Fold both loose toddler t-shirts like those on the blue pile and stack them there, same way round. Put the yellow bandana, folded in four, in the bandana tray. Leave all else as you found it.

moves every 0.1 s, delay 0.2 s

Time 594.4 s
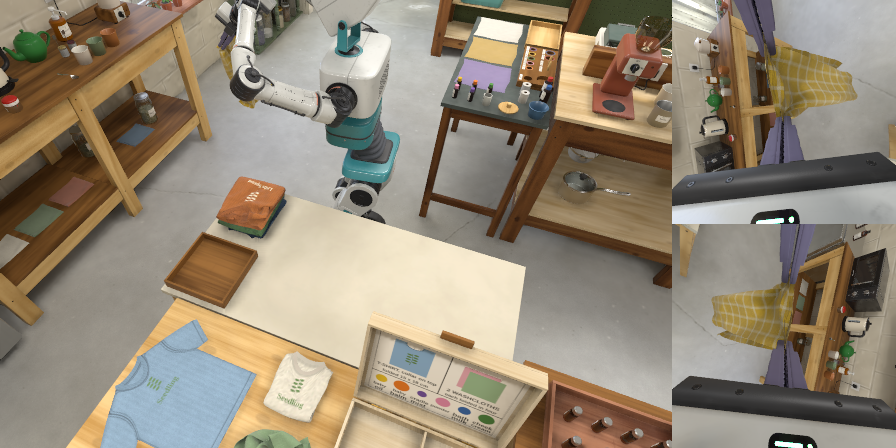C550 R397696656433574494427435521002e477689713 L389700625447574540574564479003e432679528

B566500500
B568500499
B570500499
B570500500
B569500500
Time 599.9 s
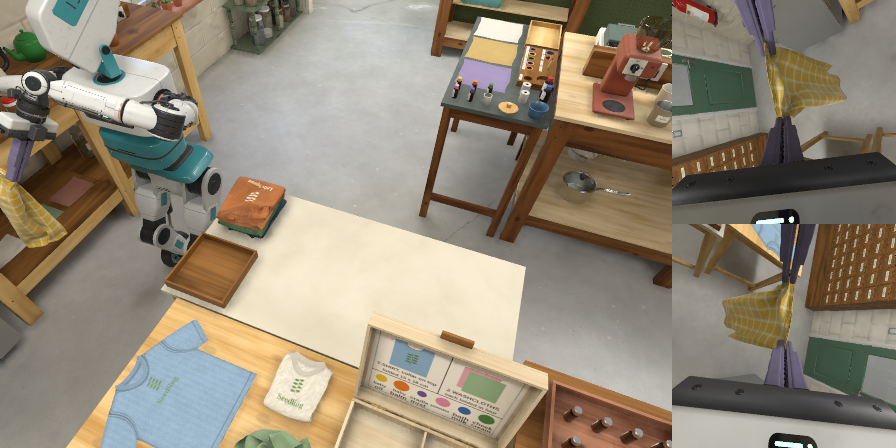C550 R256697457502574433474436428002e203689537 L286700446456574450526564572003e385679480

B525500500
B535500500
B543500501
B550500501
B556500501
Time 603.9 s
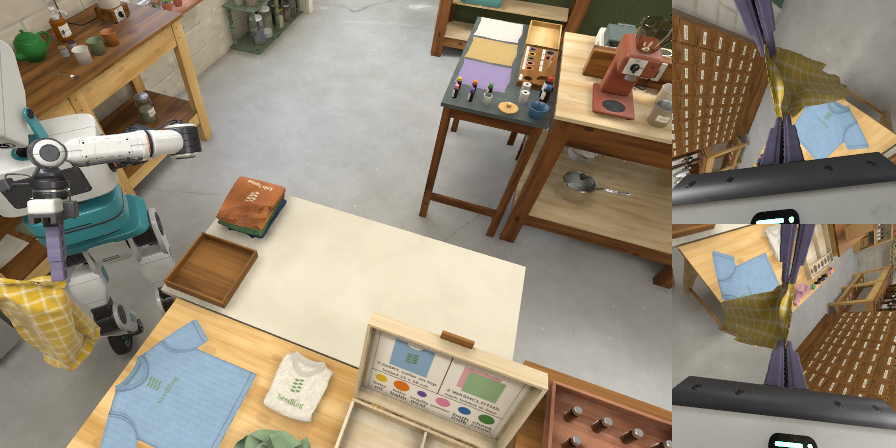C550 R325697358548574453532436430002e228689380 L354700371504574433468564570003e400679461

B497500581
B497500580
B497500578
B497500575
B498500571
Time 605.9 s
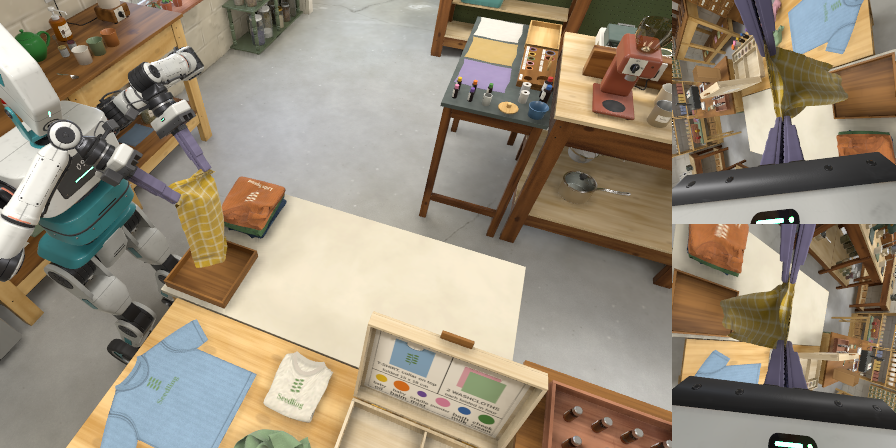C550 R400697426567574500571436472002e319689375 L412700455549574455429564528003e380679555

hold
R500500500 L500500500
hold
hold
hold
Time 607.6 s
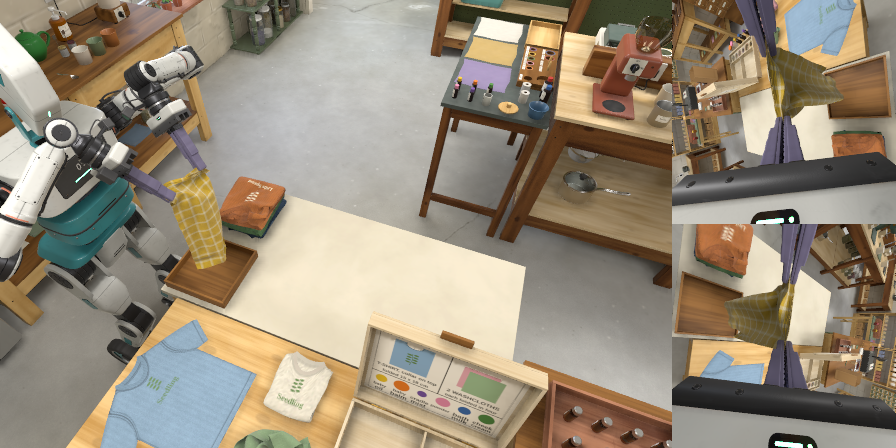C550 R395698428566575500572437472002e318688374 L407701457547576455427562529003e380678557

R474505513501500504500e491488499 L475505513502500504500
R473505512502500505500e489487498 L474505513502500504500
R473505512502500505500e493491499 L473506513502500504500
R474506513502500504500e492490500 L474506513502500504500
R474507513501500504500e489487500 L475506513502500505500
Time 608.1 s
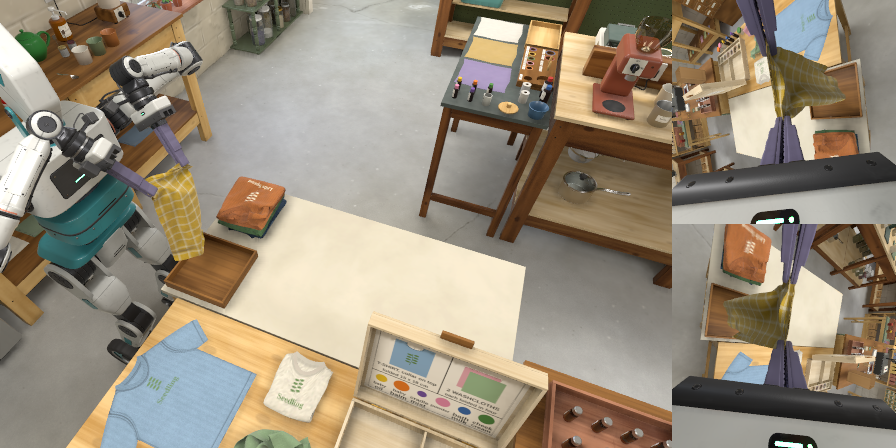C550 R381700435561579502576443470002e314684374 L392703464543580457424557530003e378677561

R473507513501500505500e492490500 L474507513502500505500
R474507513502500505500 L474508513502500504500
R474508512502500505500 L475508513502500505500
R474508512502500505500 L475509513502500506500
R474509512502500506500 L475510513503500506500
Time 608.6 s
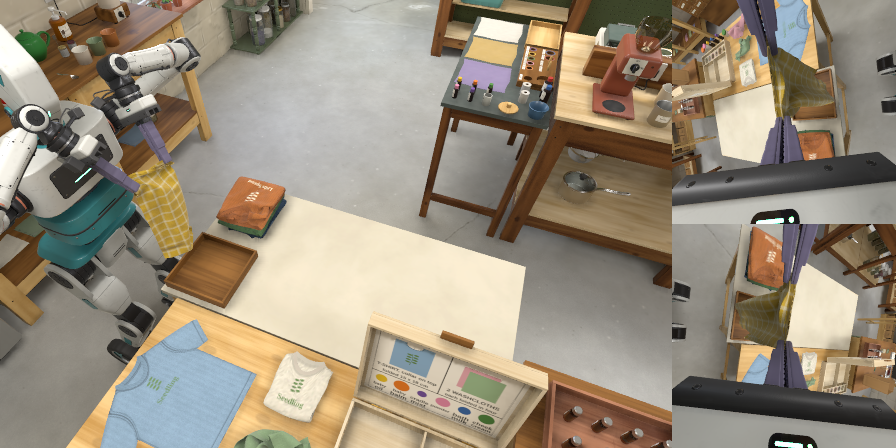C550 R366704442554584504580450468002e310679374 L378707471537584459420551532003e376676565

R475512512503500507500 L475512513503500506500e496498505
R476515511503500507500 L476514512503500507500e497499505
R481519509503500508500 L481519509504500508500e501503503
R486523507504500509500 L487524506504500509500
R491527504504500509500 L492528504504500509500
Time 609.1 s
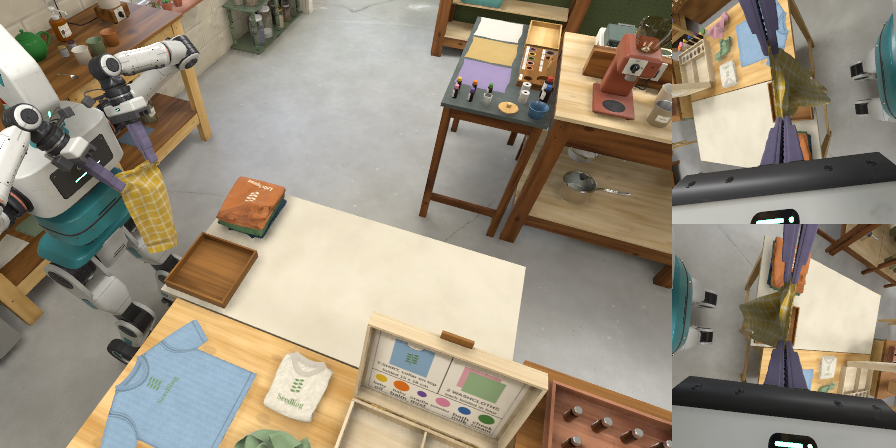C550 R354709448546588508585459466002e311679374 L366712477528588462415541534003e375676568

R494528502503500508500 L494529502503500508500
R495528501503500506500 L495529502503500506500
R496529501503500506500 L496529502503500506500
R497529501502500506500 L497529502502500506500
R498528501502500505500 L498529501502500505500
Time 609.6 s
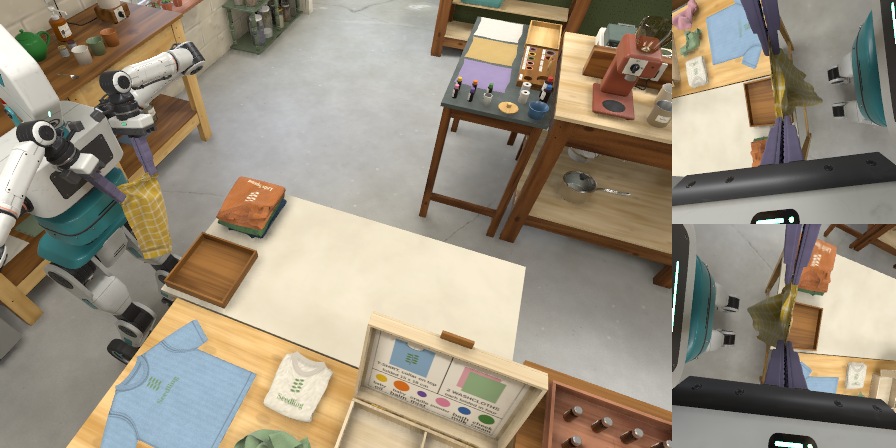C550 R347724451532594514590475464002e313686372 L359727480514594469410525536003e378682568

R498528501502500505500e501516494 L498529501502500505500
R498528500502500505500e500515494 L499528500502500505500
R499529500 L500528501502500503500
R500529500501500502500 L501529501501500502500
R501528499501500502500e503522496 L502529500e503512502
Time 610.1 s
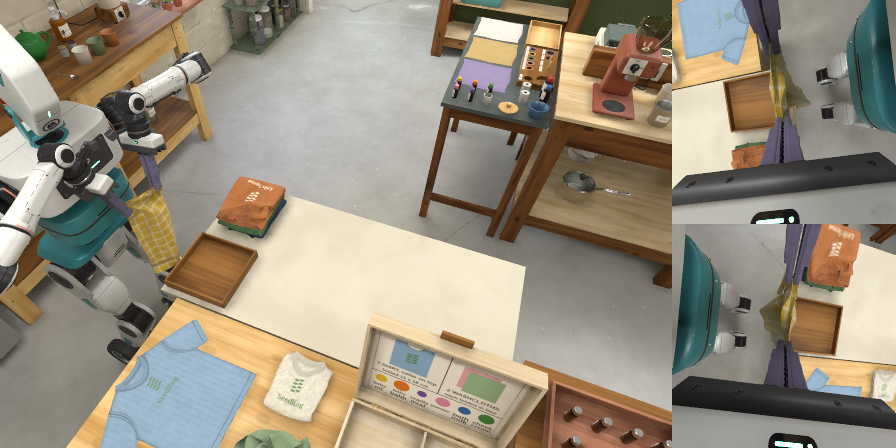C550 R346740451522596517592486463002e315695369 L358743480504596472408514537003e382691568

R502528499501500502500e502523497 L502528499501500502500e504511502
R503528498 L503528499e504513499
R503528498501500501500 L504529499501499501500e504513499
R503527498501500502500 L504528499501499501500
R504527498 L504528499501500501500
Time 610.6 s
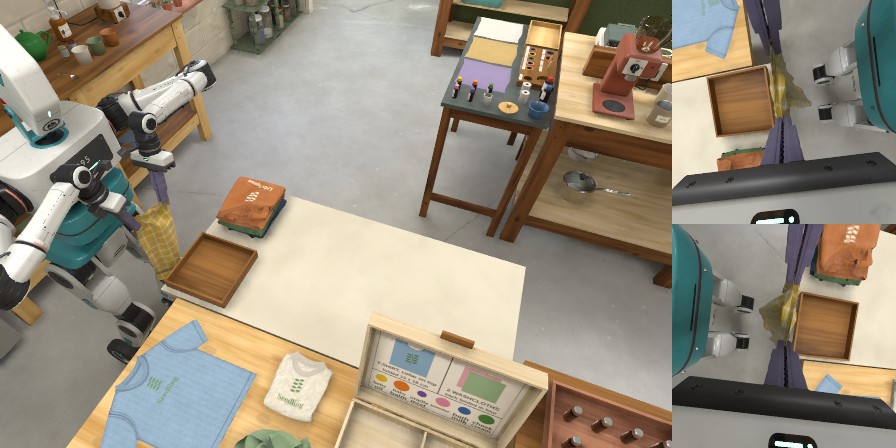C550 R347755451519596519592489463002e316706367 L358757480500596474408510537003e384698568

R505528498500500501500 L505528498501500502500
R505528498501500502500 L506528498
R506527497 L506528498500500501500
R506527497501500501500 L507527498500500501500
R508527496500500500500 L509527497
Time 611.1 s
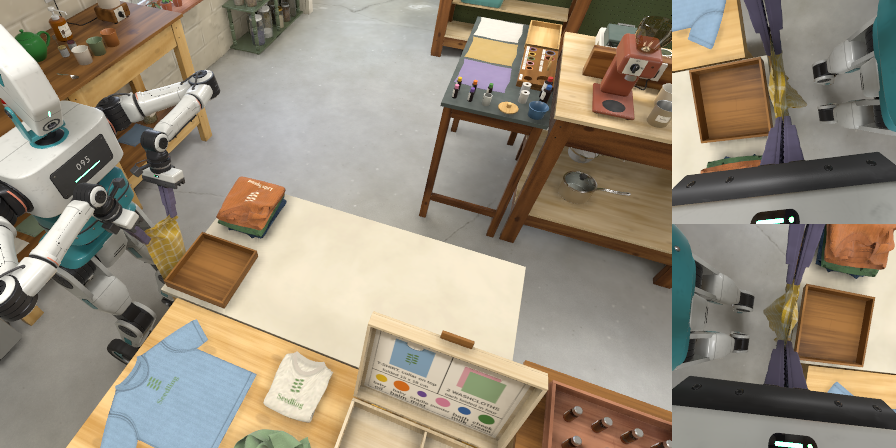C550 R349772450515597520593493463002e315716366 L361775479497597475407507537003e386706567

R510526496499500499500 L510527496500500499500
R512525495499500498500 L512526496500500497500
R513523494499500497500 L514523495499500497500
R513517494499500497500 L513517495499500498500e502505498
R512510495 L512510496499500498500
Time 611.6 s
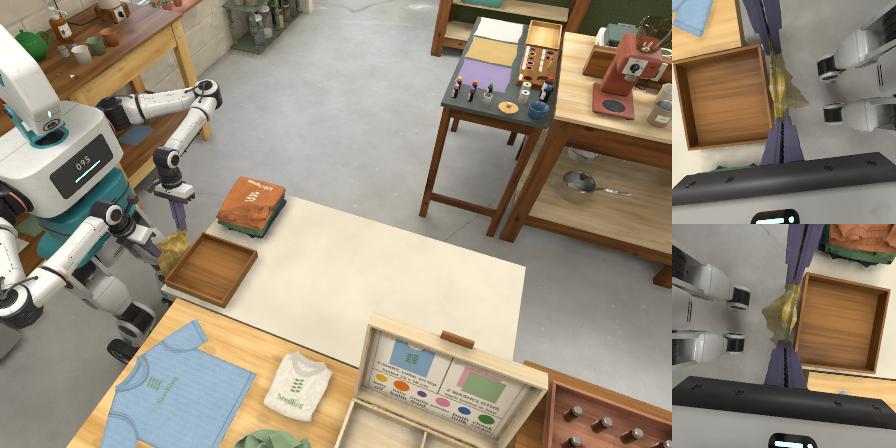C550 R354787448515597520593493463002e314724366 L366790477498597475407507537003e387715566

R507504497 L507504498
hold
L500500500
hold
hold
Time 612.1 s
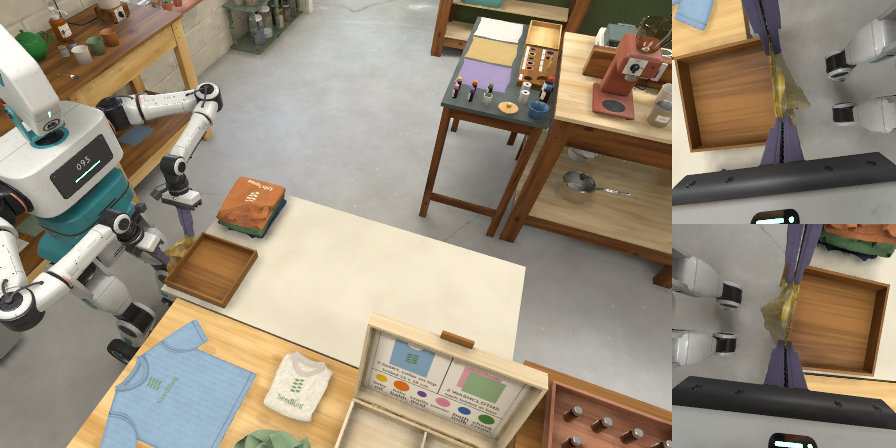C550 R359792446518597519592490463002e314727366 L371795476500596473408510537003e388717565

R503500498499500499500 L503500499500499499500
R506500497499500498500 L507501497
R510501495499500498500 L511502496500500498500
R514501494499500497500 L514502495499500497500
R515501494499500497500 L515501495499500497500
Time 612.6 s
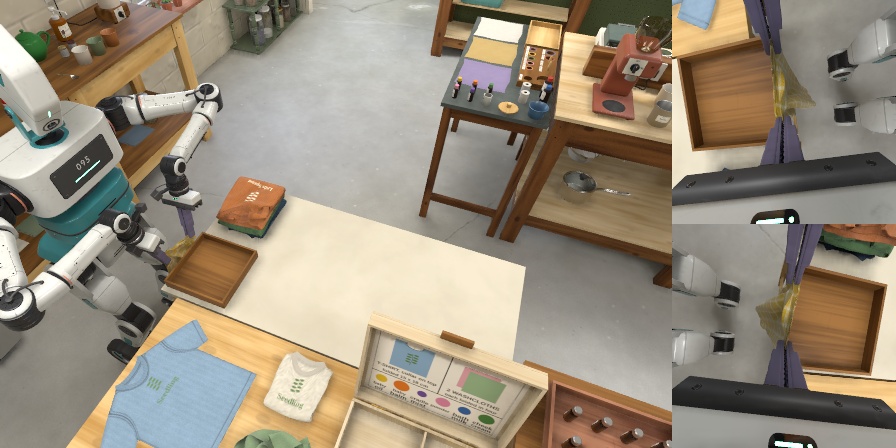C550 R360792446519596518592488463002e314727366 L372795475501596473408511537003e388717565

R514501494499500497500 L515501495499500497500
R515501494499500497500 L515502494499500497500
R515501493499500497500e501496500 L515502494499500497500
R514501493499500496500 L515501494499500496500
R515501494499500496500 L515501494498500496500
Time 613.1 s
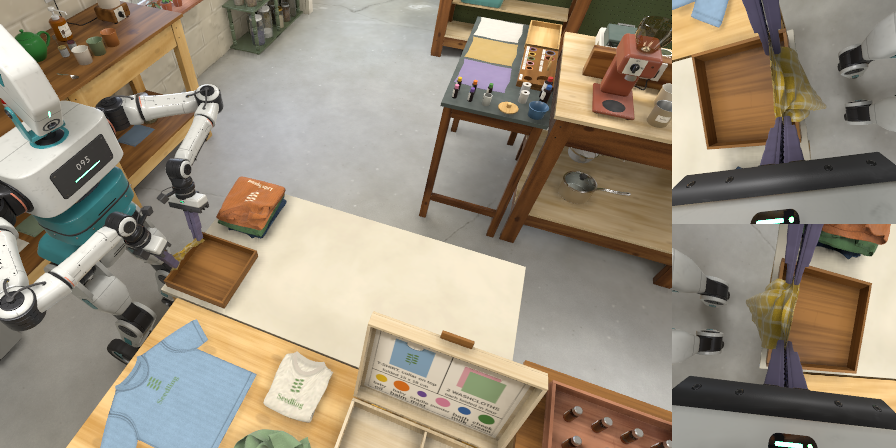C550 R368793443524596516592483464002e314727366 L380796472506596471408517537003e388717564

R514501494498500497500 L515501494498500496500
R515501494498500497500 L515501494499500497500
R515500494499500496500 L515501494499500497500
R515500493499500496500 L515500494499499496500
R514500493499500496500 L515500495499499496500
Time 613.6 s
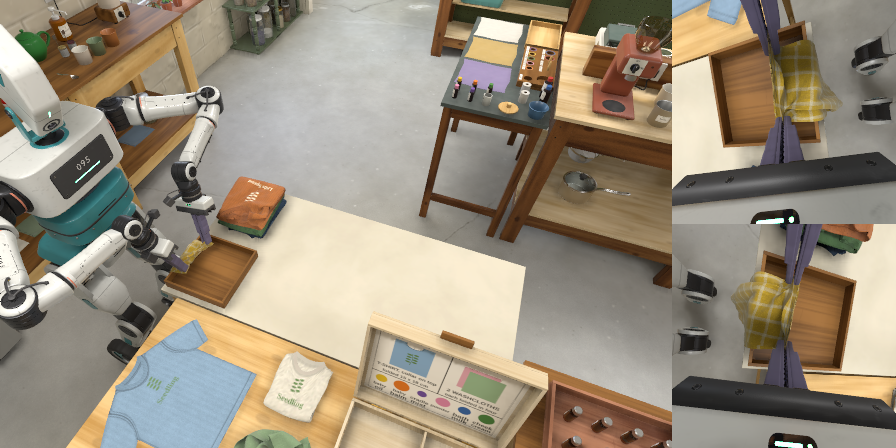C550 R376793439530594514590477464002e315726367 L388796469512594469410524536003e388718563

R515500494498500496500 L515500495498500496500e500499498
R515500494498501496500 L515500494498500496500e501498498
R515500494498500496500 L515501494499500496500e501500497
R515500493499500496500 L515501494499500496500e501500496
R515498493499500495500 L516499494498500496500e500500498
